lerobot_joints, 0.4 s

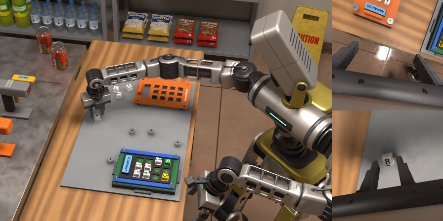R joints 72 60 -66 42 -109 88 85, 464 -613 47, -3 -11 -99, -97 26 0, 34. L joints 108 30 -94 88 -83 72 -160, 540 64 234, 33 -27 -90, -64 -77 0, 110. Torso joints 413. Base. Camera 1146 654 1472, -45 -55 -70, -79 61 3
{"right_j1.pos": 71.7, "right_j2.pos": 60.4, "right_j3.pos": -65.6, "right_j4.pos": 42.1, "right_j5.pos": -108.8, "right_j6.pos": 88.5, "right_j7.pos": 84.9, "right_grip.pos": 31, "left_j1.pos": 108.0, "left_j2.pos": 30.3, "left_j3.pos": -93.8, "left_j4.pos": 88.4, "left_j5.pos": -83.0, "left_j6.pos": 71.6, "left_j7.pos": -160.2, "left_grip.pos": 100, "t1.pos": 413.3, "forward.pos": 0.0, "left.pos": 0.0, "turn_left.pos": 0.0}

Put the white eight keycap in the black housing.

{"right_j1.pos": 70.2, "right_j2.pos": 59.6, "right_j3.pos": -65.7, "right_j4.pos": 40.5, "right_j5.pos": -108.5, "right_j6.pos": 86.5, "right_j7.pos": 84.3, "right_grip.pos": 2, "left_j1.pos": 108.0, "left_j2.pos": 30.3, "left_j3.pos": -93.8, "left_j4.pos": 88.4, "left_j5.pos": -83.0, "left_j6.pos": 71.6, "left_j7.pos": -160.1, "left_grip.pos": 100, "t1.pos": 413.3, "forward.pos": -0.3, "left.pos": 0.1, "turn_left.pos": 0.0}
